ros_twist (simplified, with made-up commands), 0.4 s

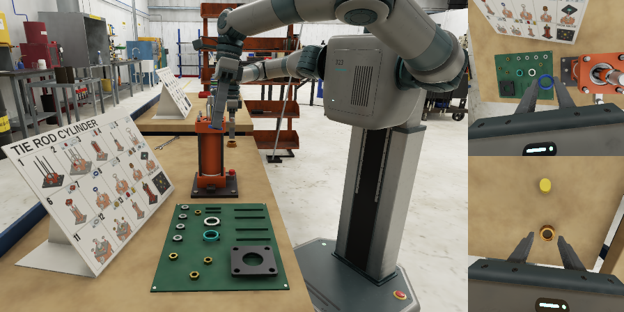R 289 -503 57, 0 0 -100, -50 -87 0, 60. L 623 -41 240, 25 7 -97, -40 -90 -16, 39. Base. Camera 1016 679 430, -50 -80 -33, -85 53 1

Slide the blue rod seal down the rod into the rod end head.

right_twist: {linear: {x: 0.000, y: 0.000, z: 0.000}, angular: {x: 0.00, y: 0.00, z: 0.00}}
right_gripper: {position: 0.060}
left_twist: {linear: {x: -0.065, y: -0.166, z: 0.157}, angular: {x: -0.10, y: 0.35, z: 0.00}}
left_gripper: {position: 0.000}
cmd_vel: {linear: {x: 0.000, y: 0.000}, angular: {z: 0.000}}
